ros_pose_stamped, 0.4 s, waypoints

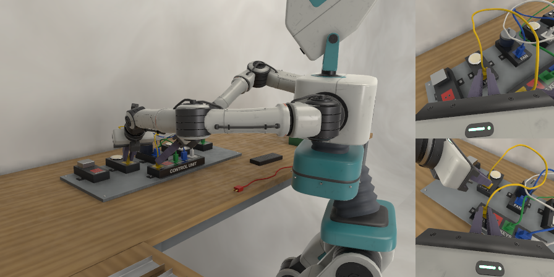R 598 88 68, 70 11 -70, 15 -99 -1, 12. L 720 115 66, 52 -48 -70, -68 -73 0, 12. Base. Camera -66 1157 474, 40 -88 -25, -91 -42 3
right_pose: {position: {x: 0.5978, y: 0.0885, z: 0.0679}, orientation: {x: -0.920, y: -0.068, z: -0.383, w: 0.032}}
right_gripper: {position: 0.0118}
left_pose: {position: {x: 0.7201, y: 0.1147, z: 0.0656}, orientation: {x: 0.858, y: -0.338, z: 0.360, w: 0.140}}
left_gripper: {position: 0.0118}
base: {forward: 0.0000, left: 0.0000, turn_left: 0.000}

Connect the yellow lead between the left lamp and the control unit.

right_pose: {position: {x: 0.5971, y: 0.0886, z: 0.0641}, orientation: {x: -0.926, y: -0.069, z: -0.371, w: 0.029}}
right_gripper: {position: 0.0000}
left_pose: {position: {x: 0.7194, y: 0.1157, z: 0.0598}, orientation: {x: 0.863, y: -0.338, z: 0.347, w: 0.141}}
left_gripper: {position: 0.0000}
base: {forward: -0.0001, left: -0.0001, turn_left: 0.000}
